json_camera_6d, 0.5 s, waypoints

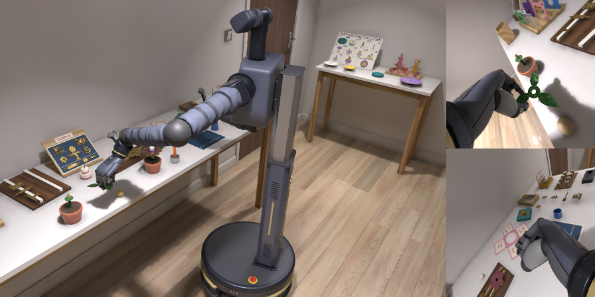R -193 -180 1975, -87 30 39, 29 -34 90, 0, tips 21 44 81, 17 48 125, 7 44 75, -10 40 66, -22 39 59. L -470 151 1522, -7 88 47, 69 -30 66, 10, tips 16 -28 124, 16 -62 126, 7 -45 63, -10 -42 56, -22 -42 51. Base. Camera 1005, 4 -87 -49
{"right": {"position": [-0.193, -0.180, 1.975], "rotation": [-0.403, -0.891, -0.209, 0.287, -0.340, 0.896], "gripper": 0.000, "thumb": [0.021, 0.044, 0.081], "index": [0.017, 0.048, 0.125], "middle": [0.007, 0.044, 0.075], "ring": [-0.010, 0.040, 0.066], "little": [-0.022, 0.039, 0.059]}, "left": {"position": [-0.470, 0.151, 1.522], "rotation": [-0.723, -0.367, 0.586, 0.688, -0.299, 0.661], "gripper": 0.010, "thumb": [0.016, -0.028, 0.124], "index": [0.016, -0.062, 0.126], "middle": [0.007, -0.045, 0.063], "ring": [-0.010, -0.042, 0.056], "little": [-0.022, -0.042, 0.051]}, "base": [0.000, 0.000, 0.000]}

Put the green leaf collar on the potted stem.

{"right": {"position": [-0.193, -0.180, 1.976], "rotation": [-0.403, -0.891, -0.209, 0.287, -0.340, 0.896], "gripper": 0.000, "thumb": [0.022, 0.044, 0.081], "index": [0.017, 0.048, 0.125], "middle": [0.006, 0.044, 0.075], "ring": [-0.010, 0.040, 0.067], "little": [-0.022, 0.039, 0.059]}, "left": {"position": [-0.535, 0.147, 1.415], "rotation": [-0.778, -0.337, 0.531, 0.626, -0.335, 0.704], "gripper": 0.000, "thumb": [0.017, -0.041, 0.121], "index": [0.018, -0.048, 0.121], "middle": [0.007, -0.045, 0.062], "ring": [-0.010, -0.043, 0.056], "little": [-0.022, -0.041, 0.051]}, "base": [0.000, 0.000, 0.000]}
